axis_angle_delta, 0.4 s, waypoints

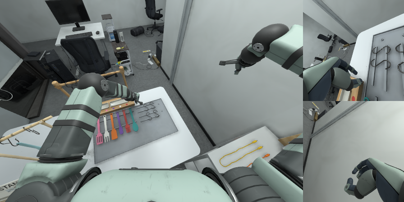R 562 -447 462, 2 -32 -95, 87 -46 17, 7, tips 15 25 90, 15 53 92, 6 36 62, -8 34 56. L 601 118 120, -6 5 -100, -97 24 7, 6, tips 13 -26 105, 13 -53 105, 5 -37 62, -9 -34 56. Base. Head 0 55. Camera 128 -2 808, 57 0 -82, 0 -100 0

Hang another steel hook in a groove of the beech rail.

right position: 0.0 0.0 0.0; rotation: -1.00 0.01 -0.05 0.1; gripper: 0.7; thumb: 0.0 0.0 0.0; index: 0.0 0.1 0.0; middle: 0.0 0.1 -0.1; ring: 0.0 0.0 0.0
left position: 0.7 -4.7 -4.7; rotation: -0.12 -0.12 -0.98 17.9; gripper: 0.6; thumb: 0.0 0.0 0.0; index: 0.0 0.0 0.0; middle: 0.0 0.0 0.0; ring: 0.0 0.0 -0.1
base: 0.0 0.0 0.0
